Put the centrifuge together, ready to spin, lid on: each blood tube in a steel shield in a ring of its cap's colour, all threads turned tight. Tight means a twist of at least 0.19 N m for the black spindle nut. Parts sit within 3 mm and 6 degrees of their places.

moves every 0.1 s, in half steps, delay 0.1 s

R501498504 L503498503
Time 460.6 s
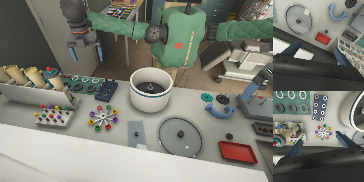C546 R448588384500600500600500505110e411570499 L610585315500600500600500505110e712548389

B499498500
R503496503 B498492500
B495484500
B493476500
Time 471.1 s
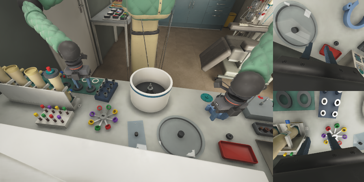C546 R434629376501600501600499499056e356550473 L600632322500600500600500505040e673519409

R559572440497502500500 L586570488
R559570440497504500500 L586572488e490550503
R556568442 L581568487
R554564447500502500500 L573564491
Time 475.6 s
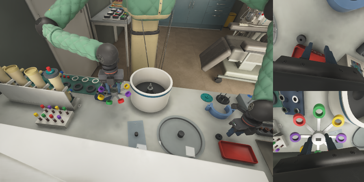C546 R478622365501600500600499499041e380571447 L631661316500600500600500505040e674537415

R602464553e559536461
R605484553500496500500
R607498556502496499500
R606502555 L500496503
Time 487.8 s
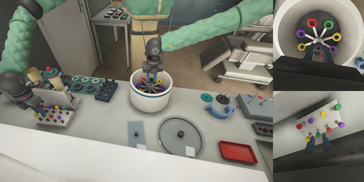C546 R380643347501600500594499465026e358550467 L529630391500600500600500505028e645524396

hold
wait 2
L504496502
hold
hold
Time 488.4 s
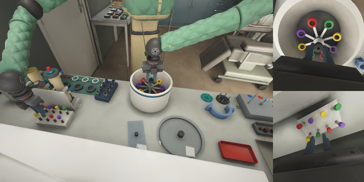C546 R379643347501600500594499465026e358550467 L529630391500600500600500505028e645524396

L503498503
hold
hold
L501506502
L500514500
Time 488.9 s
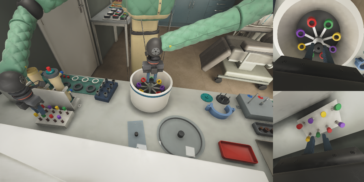C546 R379643347501600500594499465026e358550467 L529631391500600500600500505028e644524396

L501516502
L503512500
L504510502
L503510503
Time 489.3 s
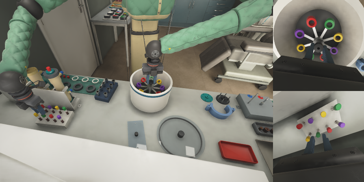C546 R379643347501600500594499465026e358550467 L529634390500600500600500505028e644527396

hold
hold
hold
L504498502
L503500503500508500500
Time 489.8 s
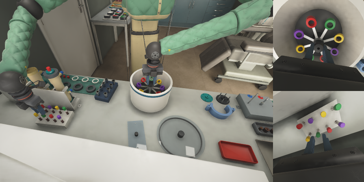C546 R379643347501600500594499465026e358550467 L529635390500600500600500505028e644527396

L503502503500544500500e481484490
L503502503500586500500
L503502503500610500500e467466483
L503502503500616500500
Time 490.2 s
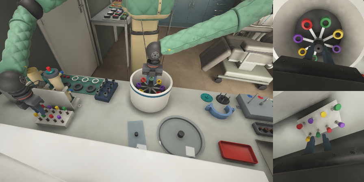C546 R379643347501600500594499465026e358549467 L529635390500600500597500476028e642524395

L503502503500616500500e465460483
L503502503500616500500
L503502503500616500500
L503502503500616500500e466470487
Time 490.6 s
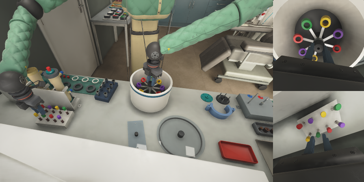C546 R379643347501600500594499465026e358550467 L529635390500600500550500413028e637515392

L503502503500616500500
L503502503500618500500e460464487
L503502503499618498500
L503502503499616498500
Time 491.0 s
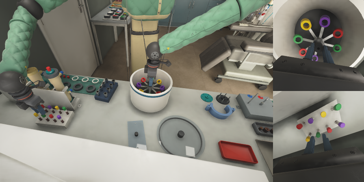C546 R379643347501600500594499465026e358550467 L529635390500600500461500408028e631505389

L503502503500616500500e464474491
L503502503500612500500
L503502503500614500500
L503502503500614500500e462476492
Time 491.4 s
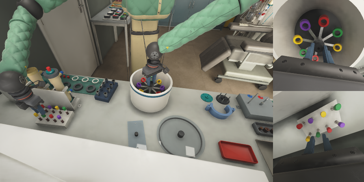C546 R379643347501600500594499465026e358550467 L529635390500600500407500465028e626498388

L503502503500616500500
L503502503499614498500
L503502503499616498500
L503502503500616500500e465482496
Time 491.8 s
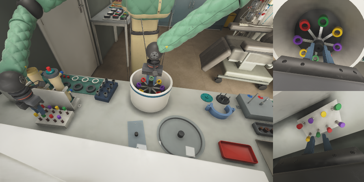C546 R379643347501600500594499465026e358549467 L529635390500600500410500544028e620492387

L503502503500616500500
L503502503499608498500
L503502503500570500500e472494498
L503502503500526500500
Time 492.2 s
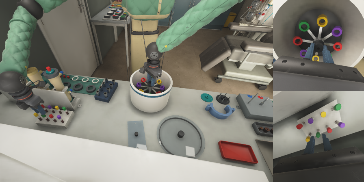C546 R379643347501600500594499465026e358549467 L529635390500600500460500592028e616488387

hold
hold
L503502503500500500512
hold
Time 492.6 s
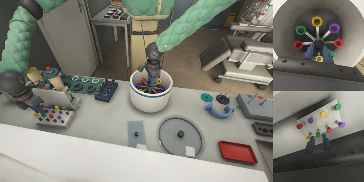C546 R379643347501600500594499465026e358550467 L529635390500600500471500596028e614486387

hold
hold
L503496503500492500500e504524499
L501496504500454500500e561580504
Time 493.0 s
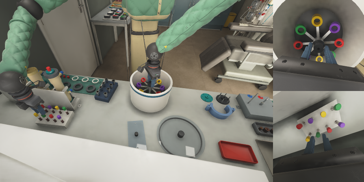C546 R379643346501600500594499465026e358550467 L529636390500600500471500596040e614487387

L503498503500410500500e586610509
L507500502500384500500
L503498500497384500500
L498498501497382500500
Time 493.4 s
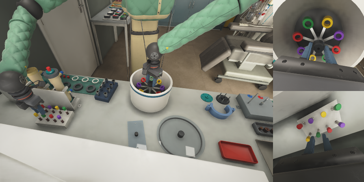C546 R380643347501600500594499465026e358550467 L529636391500600501428500569040e628501388

L500498503500384500500e519548507
L500498503500380500500
L503496503500380500500e518546509
R503496503 L505498503500382500500
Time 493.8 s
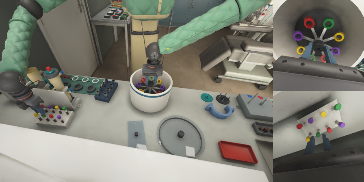C546 R379643347501600500594499465026e358549467 L529636390500600500400500492040e633510390

L504498502498382501500e516546510
L501498502497382500500
L500498503499382498500e511546509
L500498503500382500500
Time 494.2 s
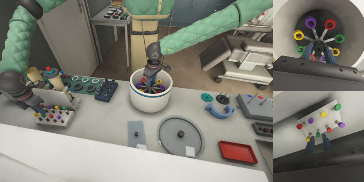C546 R379643347501600500594499465026e358549467 L529636390501600500448500414040e640520393

L501498502498384501500e513546512
L503500503500384500500
L503498503500382500500
L503498503498382501500e511552517
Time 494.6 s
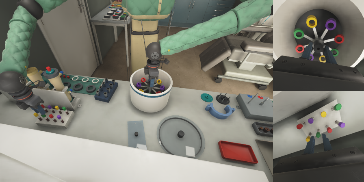C546 R379643347501600500594499465026e358550467 L529636390501600500518500402040e643527396

L503498503498380501500
L501496502500384500500e507552518
L501498502500382500500
L501498502500382500500e505550519
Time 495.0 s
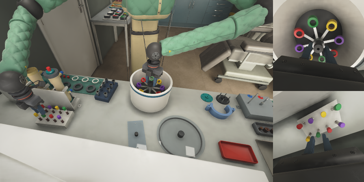C546 R379643347501600500594499465026e358550467 L529636390501600500590500457040e648540401

L503500503500382500500
L501498502497384500500e501550520
L501498504497382500500
L501496502498382501500e501552523
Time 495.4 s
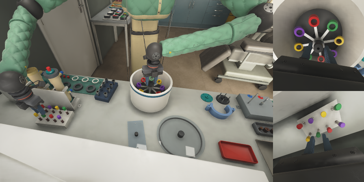C546 R379643347501600500594499465026e358549467 L529636390501600500593499538040e651550406

L503498503500388500500
L501498502500428500500
L500498503500474500500
L501498502
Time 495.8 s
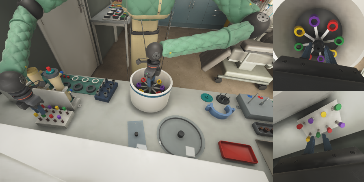C546 R379643347501600500594499465026e358550467 L529636391501600501554499584040e652557410

L503498503498500501460
hold
L503496503500500500500
hold
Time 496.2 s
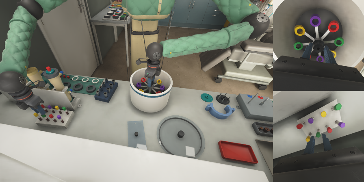C546 R379643347501600500594499465026e358550467 L529636390500600500552500585028e652557410

L503496503500508500500
L503498503500546500500e489478483
L503498503500590500500
L503498503500614500500e480448467
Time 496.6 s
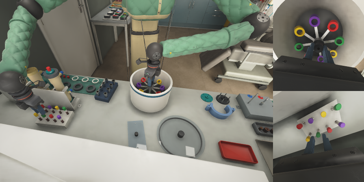C546 R379643347501600500594499465026e358550467 L529636390500600500561500579028e652556409

L503498503500618500500
L503498503500618500500e477448470
L503498503500618500500
L503498503500620500500e474450472
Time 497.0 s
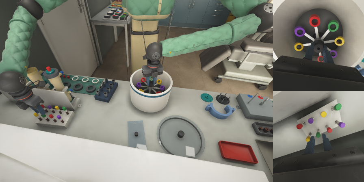C546 R379643347501600500594499465026e358550467 L529636390500600500600500509028e650545403

L504498505500620500500
L504498505500620500500e472448473
L504498505500618500500
L504498505499618498500
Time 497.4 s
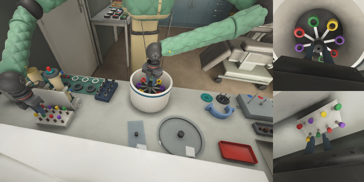C546 R379643347501600500594499465026e358550467 L529636390500600500573500432028e646534399

L505498503499620498500e469456479
L505498503502618499500
L504498502499618498500
L504498502499620498500e466458481
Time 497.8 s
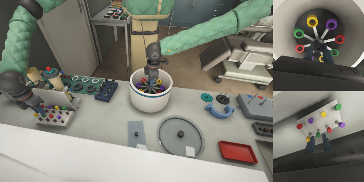C546 R379643347501600500594499465026e358550467 L529636391500600500488500401028e641523394

L504498502499618498500
L504498502500618500500
L504498502500618500500e466458484
L504498502499620498500
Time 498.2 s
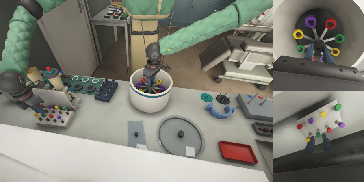C546 R379643347501600500594499465026e358550467 L529636391500600500419500442028e636514391

L504498502499620498500
L503498500500618500500
L503498500500620500500e461464488
L503498500500618500500
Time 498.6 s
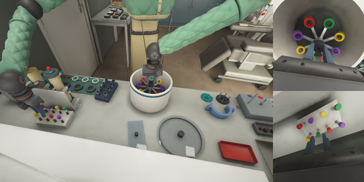C546 R379643347501600500594499465026e358550467 L529636391500600500401500512028e632508390

L503498500500620500500
Re511516485 L501498502500616500500e464472491
L501498502500612500500
L501498502500572500500
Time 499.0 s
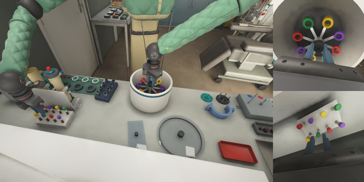C546 R379643347501600500594499465026e358550467 L529636391500600500442500582028e626500388

hold
L501496502500504500500
hold
hold
L501496502500500500512
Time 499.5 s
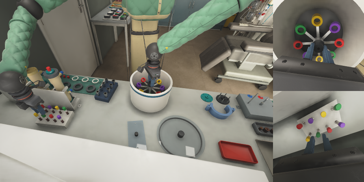C546 R379643347501600500594499465026e358550467 L529636391501600500471500596028e624497388

hold
hold
hold
L503498503500492500500
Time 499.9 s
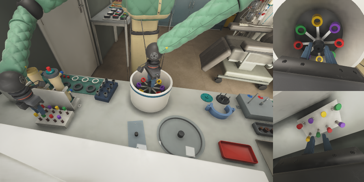C546 R379643347501600500594499465026e358550467 L529636390501600500471500596040e624497388

L503498503500454500500
L503498503498412501500e514534501
L503500503498386501500
L503498503500382500500e517540504
